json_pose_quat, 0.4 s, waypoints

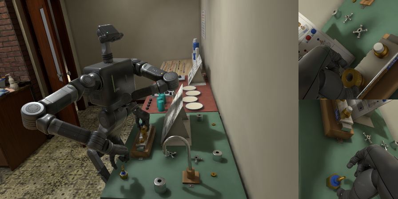R 313 -341 86, 0 0 -100, 19 98 0, 31, tips 15 15 124, 15 78 125, 6 43 74, -10 40 66, -21 39 60. L 236 -37 105, 0 0 -100, -99 -14 0, 21, tips 15 -22 124, 15 -71 125, 7 -45 63, -10 -43 56, -22 -42 51. Base. Camera 979 -911 747, -57 74 -36, 81 57 -11
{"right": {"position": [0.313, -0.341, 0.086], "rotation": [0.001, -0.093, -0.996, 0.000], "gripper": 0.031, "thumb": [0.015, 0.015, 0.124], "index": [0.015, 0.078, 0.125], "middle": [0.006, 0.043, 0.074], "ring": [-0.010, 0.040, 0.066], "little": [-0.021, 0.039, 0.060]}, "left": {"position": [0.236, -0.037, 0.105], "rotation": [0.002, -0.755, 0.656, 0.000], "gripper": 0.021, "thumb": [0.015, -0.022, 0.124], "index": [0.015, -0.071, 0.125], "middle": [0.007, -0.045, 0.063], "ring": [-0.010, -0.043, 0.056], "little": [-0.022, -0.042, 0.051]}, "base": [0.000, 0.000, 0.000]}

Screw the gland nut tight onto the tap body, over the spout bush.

{"right": {"index": [0.014, 0.079, 0.125]}, "left": {"position": [0.233, -0.037, 0.105], "rotation": [-0.002, -0.400, 0.917, 0.001], "gripper": 0.007, "thumb": [0.013, -0.037, 0.120], "index": [0.018, -0.050, 0.120], "middle": [0.007, -0.045, 0.062], "little": [-0.021, -0.042, 0.051]}}
